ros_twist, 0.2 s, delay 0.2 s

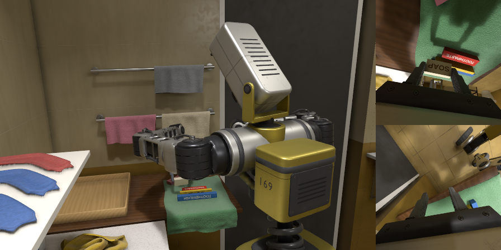R 423 -177 82, 0 0 -100, -84 54 1, 51. L 474 84 82, -36 9 -93, -23 -97 -1, 61. Base. Camera -528 501 571, 89 -41 -23, -42 -91 -3

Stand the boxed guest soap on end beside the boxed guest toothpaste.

right_twist: {linear: {x: 0.000, y: 0.000, z: 0.000}, angular: {x: 0.00, y: 0.00, z: 0.00}}
right_gripper: {position: 0.051}
left_twist: {linear: {x: -0.012, y: -0.010, z: -0.026}, angular: {x: 0.07, y: 0.24, z: -0.11}}
left_gripper: {position: 0.057}
cmd_vel: {linear: {x: 0.000, y: 0.000}, angular: {z: 0.00}}
